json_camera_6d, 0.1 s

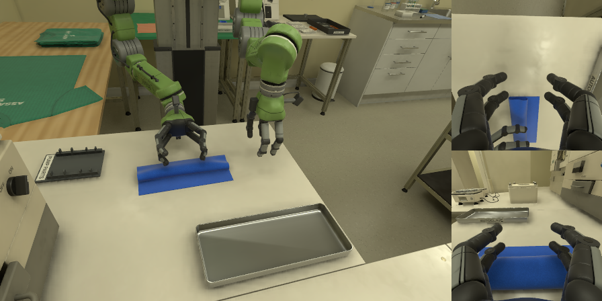R -108 9 683, 26 74 -61, -96 13 -26, 80, tips 18 -48 146, 18 48 146, -18 48 147, -18 -48 147. L 98 -24 719, -7 78 63, 25 62 -74, 65, tips 18 41 147, 18 -41 147, -18 -40 146, -18 41 146. Base. Camera 516, 7 -78 -63
{"right": {"position": [-0.108, 0.009, 0.683], "rotation": [0.114, -0.657, -0.746, -0.958, 0.126, -0.257], "gripper": 0.080, "thumb": [0.018, -0.048, 0.146], "index": [0.018, 0.048, 0.146], "middle": [-0.018, 0.048, 0.147], "ring": [-0.018, -0.048, 0.147]}, "left": {"position": [0.098, -0.024, 0.719], "rotation": [0.965, -0.106, 0.238, 0.251, 0.623, -0.741], "gripper": 0.065, "thumb": [0.018, 0.041, 0.147], "index": [0.018, -0.041, 0.147], "middle": [-0.018, -0.040, 0.146], "ring": [-0.018, 0.041, 0.146]}, "base": [0.000, 0.000, 0.000]}

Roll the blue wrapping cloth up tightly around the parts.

{"right": {"position": [-0.109, 0.012, 0.686], "rotation": [0.113, -0.657, -0.745, -0.958, 0.126, -0.257], "gripper": 0.080, "thumb": [0.018, -0.048, 0.146], "index": [0.018, 0.048, 0.146], "middle": [-0.018, 0.048, 0.147], "ring": [-0.018, -0.048, 0.147]}, "left": {"position": [0.098, -0.024, 0.719], "rotation": [0.965, -0.106, 0.239, 0.251, 0.623, -0.741], "gripper": 0.066, "thumb": [0.018, 0.041, 0.147], "index": [0.018, -0.041, 0.147], "middle": [-0.018, -0.041, 0.146], "ring": [-0.018, 0.041, 0.146]}, "base": [0.000, 0.000, 0.000]}
